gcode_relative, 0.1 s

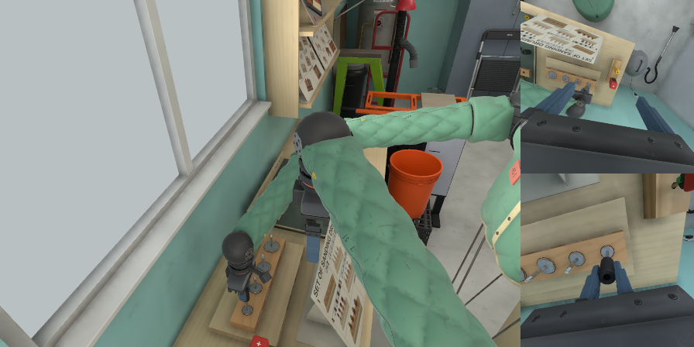R 839 218 166, 0 0 -100, 6 100 0, 24. L 619 318 584, 0 0 -100, 0 100 0, 110. Base. Camera 581 770 1058, 25 -77 -59, -96 -26 -6

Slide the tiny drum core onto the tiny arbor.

T1 G91 G1 X0.1 Y0.0 Z-2.5 A0.0 B0.0 C0.0 S16.2
